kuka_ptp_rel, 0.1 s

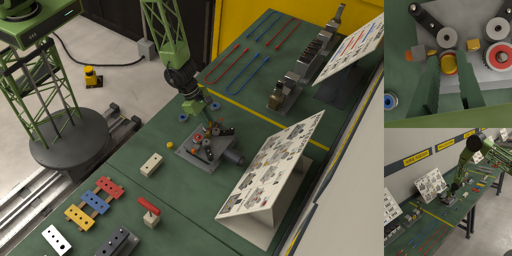R joints -1 58 106 1 -16 0, 971 21 95, 53 1 -85, 0 -100 -1, 22. Torso joints 870. Base. Camera 1310 -701 1040, -32 55 -77, 86 51 1

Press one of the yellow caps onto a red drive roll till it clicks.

PTP_REL {A1 -0.01, A2 0.07, A3 -0.03, A4 -0.11, A5 -0.27, A6 0.12}
GRIP(36.6)
